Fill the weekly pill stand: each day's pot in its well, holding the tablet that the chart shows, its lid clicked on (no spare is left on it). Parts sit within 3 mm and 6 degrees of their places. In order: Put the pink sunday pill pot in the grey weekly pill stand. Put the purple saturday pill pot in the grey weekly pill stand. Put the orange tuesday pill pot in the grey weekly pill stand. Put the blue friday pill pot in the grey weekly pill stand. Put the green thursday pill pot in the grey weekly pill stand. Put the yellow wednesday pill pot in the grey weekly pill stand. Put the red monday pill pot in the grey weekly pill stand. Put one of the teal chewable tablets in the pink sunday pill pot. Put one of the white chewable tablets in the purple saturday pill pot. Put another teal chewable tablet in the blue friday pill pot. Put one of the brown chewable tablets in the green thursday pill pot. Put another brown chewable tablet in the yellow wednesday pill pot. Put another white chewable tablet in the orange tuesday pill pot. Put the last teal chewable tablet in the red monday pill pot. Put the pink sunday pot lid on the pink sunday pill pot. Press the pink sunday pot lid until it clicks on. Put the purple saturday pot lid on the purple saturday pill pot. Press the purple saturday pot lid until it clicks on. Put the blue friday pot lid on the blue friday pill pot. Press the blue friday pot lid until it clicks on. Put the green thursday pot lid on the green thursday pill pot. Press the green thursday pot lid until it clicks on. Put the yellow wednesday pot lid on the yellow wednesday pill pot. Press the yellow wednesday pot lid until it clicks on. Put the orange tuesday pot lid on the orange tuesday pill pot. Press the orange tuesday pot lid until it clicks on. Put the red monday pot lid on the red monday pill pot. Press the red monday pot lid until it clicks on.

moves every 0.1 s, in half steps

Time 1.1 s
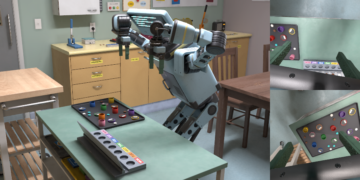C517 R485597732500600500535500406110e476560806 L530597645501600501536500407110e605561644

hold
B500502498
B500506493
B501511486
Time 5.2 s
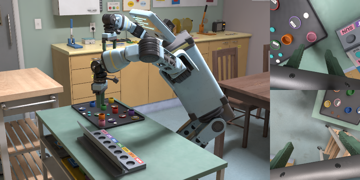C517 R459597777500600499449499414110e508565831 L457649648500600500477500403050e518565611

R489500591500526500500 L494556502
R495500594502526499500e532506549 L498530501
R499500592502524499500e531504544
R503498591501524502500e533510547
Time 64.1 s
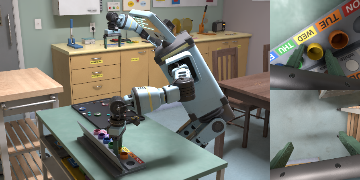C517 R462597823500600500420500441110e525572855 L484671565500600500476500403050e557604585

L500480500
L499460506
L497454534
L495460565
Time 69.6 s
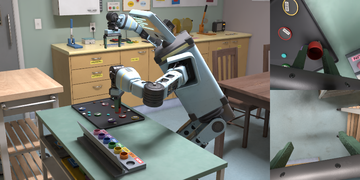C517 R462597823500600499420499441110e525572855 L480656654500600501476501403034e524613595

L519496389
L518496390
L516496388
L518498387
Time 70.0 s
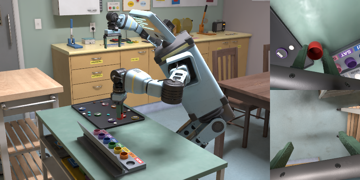C517 R462597823500600499420499441110e525572855 L484655630500600501476501403034e545607587

L518498387
L518498387498500501500
L519500389
L518502387e552484497
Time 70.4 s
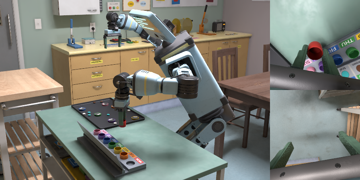C517 R462597823500600499420499441110e525572855 L488655606500600501476500403034e561601585

L516502388
L518502387
L519504389
L519504389
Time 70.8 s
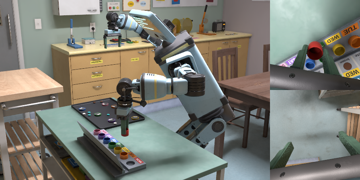C517 R462597823500600499420499441110e525572855 L492656582500600501476501403034e569598585

L519504389497500500500
L519504389
L516504388e486510498
L516504391e479516498
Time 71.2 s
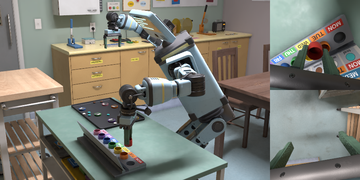C517 R462597823500600499420499441110e525572855 L496656558500600501476500403034e569598585

L517504395
L514504419
L510502444
L504502470499500498500
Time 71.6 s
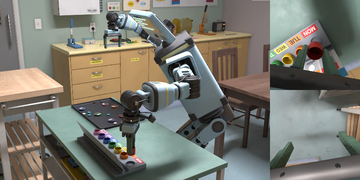C517 R462597823500600500420499441110e525572855 L499657542500600500476500403034e563601585

hold
hold
hold
L498516501
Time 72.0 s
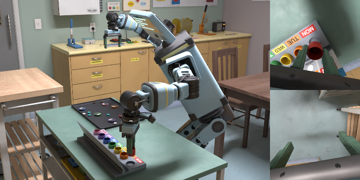C517 R462597823500600500420500441110e525572855 L498658541500600500476500403034e562601585

L496534501
L496544501
L497542500
L500536500
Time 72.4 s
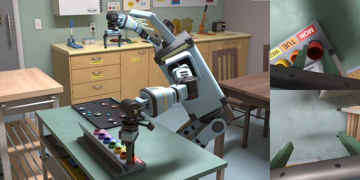C517 R461597823500600500420500441110e525572855 L498666541500600500476500403034e561602585

L500528500
L502520499
L500514500500500500516
hold
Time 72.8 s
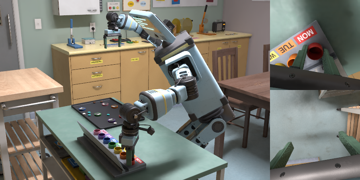C517 R462597823500600500420500441110e525572855 L498671541500600500477500403043e561603585

hold
hold
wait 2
L500480500
L499462506
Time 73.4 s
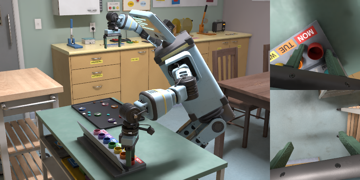C517 R461597823500600500420500441110e525572855 L498669541500600500476500403050e561603585

L494456529
L487460558
L478474584
L476486601500500500496
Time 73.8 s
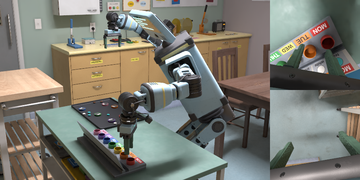C517 R462597823500600500420500441110e525572855 L495661552500600500477500403050e565600585

L475494606
L476494605501500502496e504502499
L473496607e497506500
L473496607503500500496e487508499
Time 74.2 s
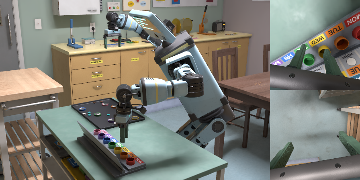C517 R462597823500600500420500441110e525572855 L490659575499600499476499403042e567599585

L473496607502500499500
L473496604
L475498606
L476500605
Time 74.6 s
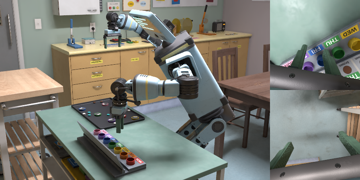C517 R462597823500600500420500441110e525572855 L484659598500600499476499403038e560602585

L475500606
L476500608503500500497
L476502608
L475504606500500500500
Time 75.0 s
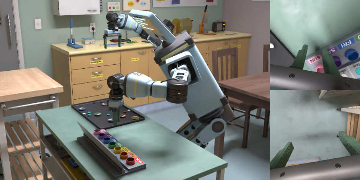C517 R462597823500600500420500441110e525572855 L479659621500600500477500403035e548607586

L473504604e418522523
L475504606
L475502606
L476506605
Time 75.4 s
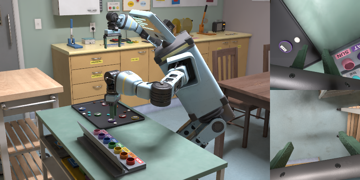C517 R462597823500600500420500441110e525572855 L474660644500600499477499403035e530612592

L475506606
L474506609
L474506609
L476508605e424516569
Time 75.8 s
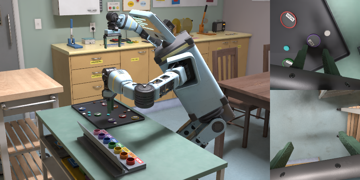C517 R461597823500600500420500441110e525572855 L468661667500600499477499403035e512618605

L477518599e434514569
L479528591
L485536565
L493536535
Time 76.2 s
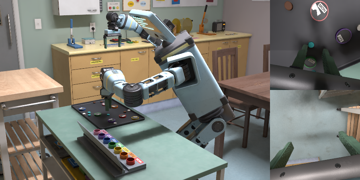C517 R461597824500600500420500441110e525572855 L464666686500600499476499403035e500622618

L496522512
hold
L500500500
hold
L500502500
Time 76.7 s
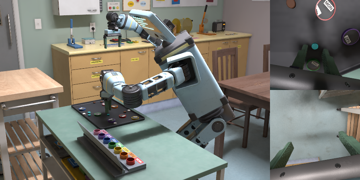C517 R462597823500600500420500441110e525572855 L463669687500600500477500403035e499623619

L500514500
L500528500
L500532500
L498528501
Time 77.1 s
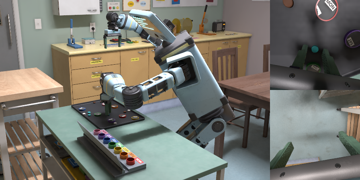C517 R462597823500600500420500441110e525572855 L463674687500600500477500403035e500625620

L500516500
hold
hold
L500500500500500500478
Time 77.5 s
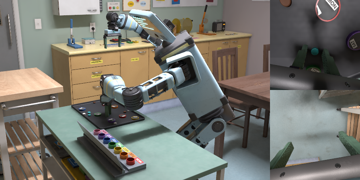C517 R462597823500600500420500441110e525572855 L463676687500600500477500403035e500626620

hold
hold
hold
hold
hold
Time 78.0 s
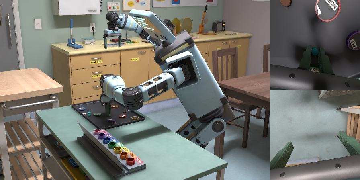C517 R462597823500600500420500441110e525572855 L463676687500600500477500403017e500626620

L499478498
L498454494
L495436469
L495434440
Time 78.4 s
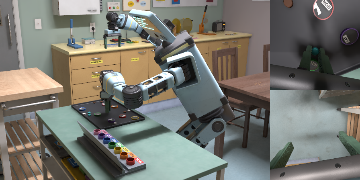C517 R461597824500600499420500441110e525572855 L463668685500600500476500403017e500623618

L491450411e538464443
L488472393e551470437
L487488384e559480438
L488494386e560484446
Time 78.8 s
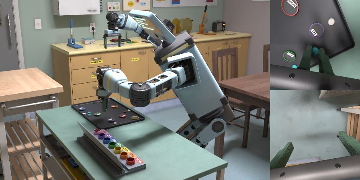C517 R462597823500600499420499441110e525572855 L461660663500600500476500403017e511617605

L488500386
L489502383
L488504386
L487508384
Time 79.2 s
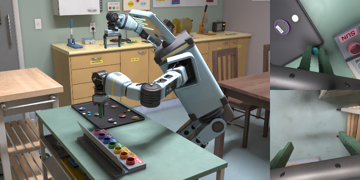C517 R462597823500600499420499441110e525572855 L458660639500600500476500403017e522614597

L488512386
L490512392
L492514415
L494514443
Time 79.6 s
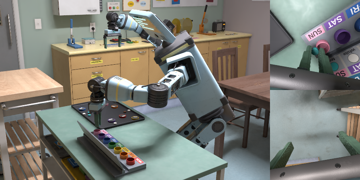C517 R462597823500600500420499441110e525572855 L456663617500600500476500403017e529613593

L496508471
hold
hold
hold
hold
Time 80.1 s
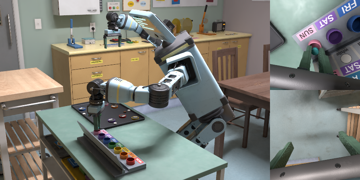C517 R462597823500600500420500441110e525572855 L455664613500600500477500403017e530613592

L498510501
L498516501e500496500
L500514500
L500504500
